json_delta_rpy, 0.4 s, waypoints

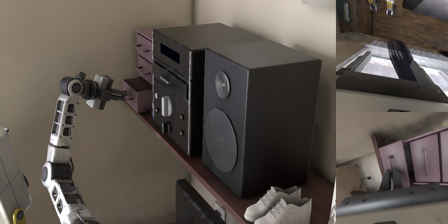R 472 -473 621, 25 -90 -37, 0 -38 92, 7. L 376 222 580, 0 0 -100, 0 100 0, 110. Camera -1048 -1 1208, 85 -36 -38, -39 -92 0

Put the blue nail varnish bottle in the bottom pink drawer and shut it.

{"right": {"position": {"x": 1.2, "y": 36.0, "z": -2.2}, "rotation": {"roll": 0.6, "pitch": 0.3, "yaw": -0.1}, "grip": 0.00}, "left": {"position": {"x": 0.2, "y": 0.6, "z": -0.2}}}
